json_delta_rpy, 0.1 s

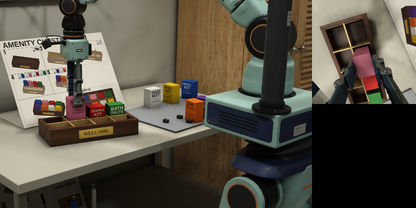R 565 241 980, 1 -1 -100, 97 -26 1, 36. Base. Camera -745 1118 1389, 71 -66 -26, -68 -74 2

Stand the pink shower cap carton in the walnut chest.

{"arm": {"position": {"x": 0.0, "y": 0.0, "z": -8.7}, "grip": 0.23}}
